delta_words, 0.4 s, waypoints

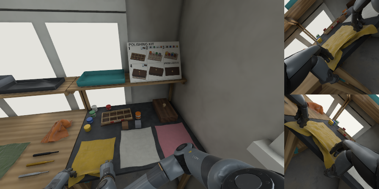R -199 710 271, -5 98 17, -34 -17 92, 56, tips 17 11 124, 27 83 125, 6 84 124, -16 83 121. L -387 710 231, -4 98 18, -1 18 -98, 55, tips 17 -11 123, 27 -82 125, 6 -83 125, -16 -83 121. Base. Head -25 32. Camera 720, 0 53 85, 100 0 0

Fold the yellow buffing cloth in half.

R right 1 up 1 near 7 tipaway 1 tipleft 1 close 5t500501500i500500500m500488499r500500500 L left 1 down 2 near 6 tipaway 1 tipright 1 close 5t500500500i500503500m500508499r500500500 B500500500
